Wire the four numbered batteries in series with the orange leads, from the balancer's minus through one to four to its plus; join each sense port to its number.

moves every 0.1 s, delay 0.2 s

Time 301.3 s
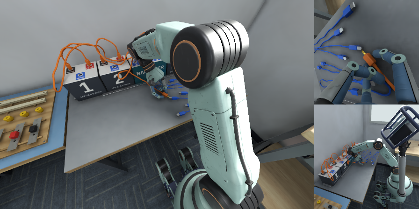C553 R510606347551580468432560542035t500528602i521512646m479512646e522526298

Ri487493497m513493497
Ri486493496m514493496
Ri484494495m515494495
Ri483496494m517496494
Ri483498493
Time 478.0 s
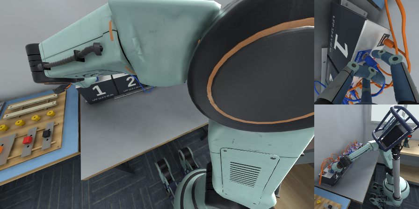C553 R425576344473567569484426566032t500528602i519511648m481510647e522513273

Rm501500501
R500499500m501497504
R500497501497500498500m506492503
R500494502494498496500m502495503
R500492503492497495500m501499500
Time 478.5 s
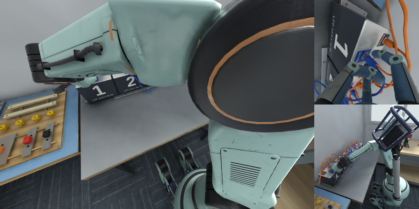C553 R425576344473568568484427566033t500528602i519511648m480512647e522513273

R501490504490497494500m499502499
R500489504489496493500m498503498
R500489503489496493500m499502499
R500489503489497494500
R500489503489497494500
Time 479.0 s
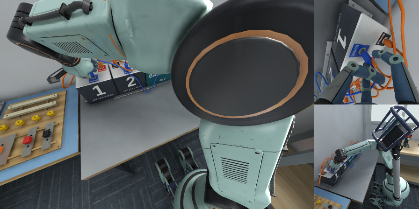C553 R425572346477580556473440575032t500528602i519511648m481510648e519515275

R500492503491497495500
R500495502494498496500i500500499m499501500
R500496502497499498500
R500498501
Ri501501500
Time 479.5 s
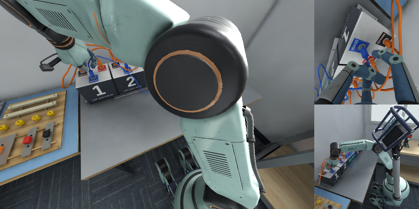C553 R425568346483591539463458583032t500528602i519511647m481511647e512520280

hold
Ri491495500m509495500
Ri487493500m513493500
hold
Ri493496499
hold
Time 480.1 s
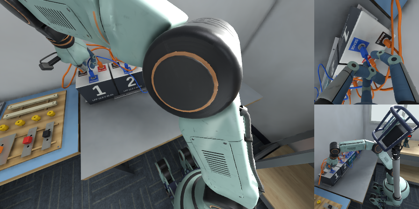C553 R425567346483591539463458583024t500528602i514508647m486508648e512521280

Ri497498498m503498498
R500501500i494497498m505498497
Ri493497497m506497496
Ri491497496m508498495
Ri491497496m510498495
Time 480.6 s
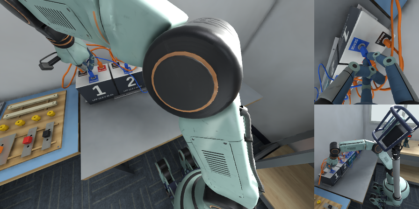C553 R425567346483591539463458583016t500528602i509504647m491504647e512521280

Ri490498495m512499494
Ri490499496m513499494
Rm515499494
R500501500i490500495m517500493
R500505500
R500510500
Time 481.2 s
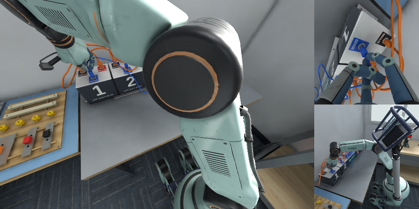C553 R425567346483591539463458583015t500528602i507504647m491504647e512521280

R500513500i498499499m501499499
R499516500i496496499m500496499
R499519501i494493498m500493498
R500519501i491489497m503490497
R500516501i490486496m506488496
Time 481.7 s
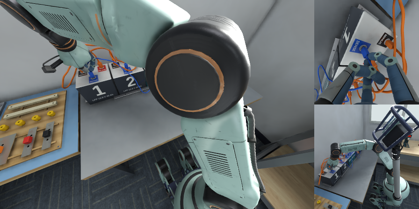C553 R425570346482590540464457582019t500528602i509508647m491507647e512520280

Ri489483495m508486495
hold
hold
R501512501
R501506501
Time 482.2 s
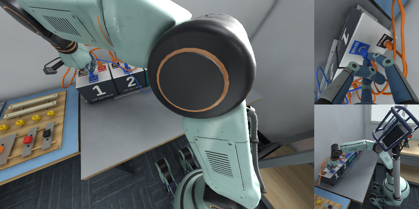C553 R425570347481589540464455582017t500528602i508506649m490505648e513520280

R501501500
R502497499
R502498499i499504497m505507498
Ri502511498m506516498
R501499499i503517499m505523499
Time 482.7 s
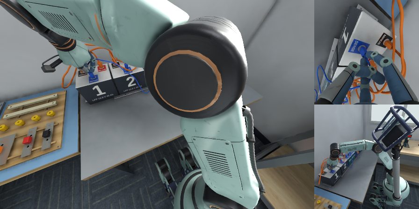C553 R425569346482590539463457583015t500528602i510501650m492496646e512520280

Ri498512496m505522497
Ri495501496m504517499
Ri496491498m500498501
Ri497489500m497487502
Ri502494501m492488502
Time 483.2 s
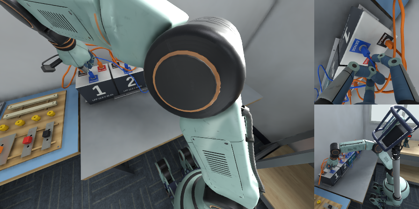C553 R425569346483591539463458583029t500528602i510516646m496520644e512520280

Ri509501500m488497500
Ri509503500
hold
hold
hold
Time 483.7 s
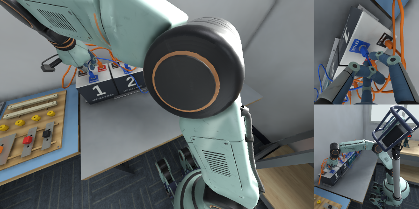C553 R425569346483591539463458583026t500528602i515509646m486509646e512520280

hold
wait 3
R504497488
R510494474
R518491462
R524492459
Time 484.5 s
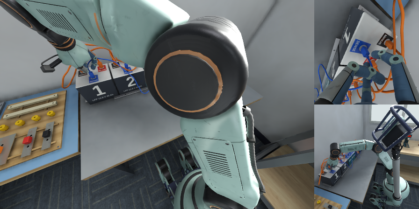C553 R426568344483591539463458583030t500528602i518511647m482510646e514519279

R524494467
R521496478
R512498490
hold
hold
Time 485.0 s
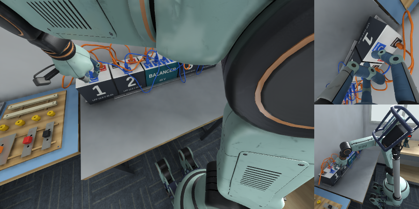C553 R437565327483590539463457582030t500528602i518511647m482510646e529510271

hold
R511499494t500488520
R523498488t500455541i510506500m490506500
R536496484t500435539i521512500m479512500
R543497484t500430524i529517500m471517500
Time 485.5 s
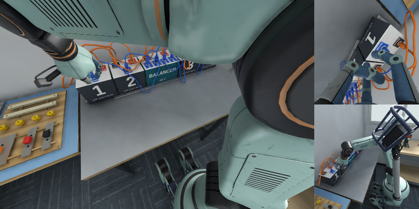C553 R440564325483591539463458583029t500527606i518511647m482510646e532509269

R547498485t500443508i533519500m467519500
R548499487t500452501i534520500m465520500
R549499489t500468499i526515499m474515499
R546499490
R537500492
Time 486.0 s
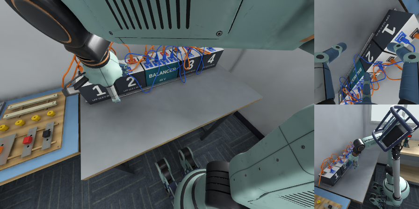C553 R463563318482590539463457582113t500435648i556533648m444532648e555506261

R527500494t500499500
R513500497
hold
hold
R500500500
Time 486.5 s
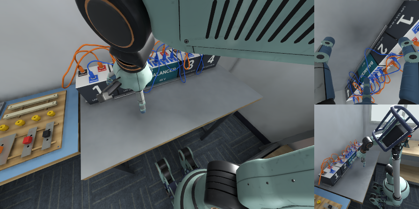C553 R481563314483590539463457583142t500418647i571541647m430541647e571506253

hold
hold
hold
hold
hold
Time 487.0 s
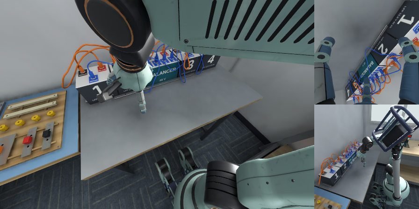C553 R481563314483591539463458583142t500418647i571541647m430541647e571506253

hold
hold
hold
hold
hold
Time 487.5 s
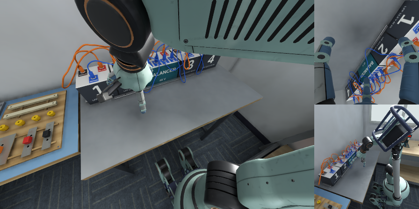C553 R481563314483591539463458583142t500418647i571541647m430541647e571506253

done
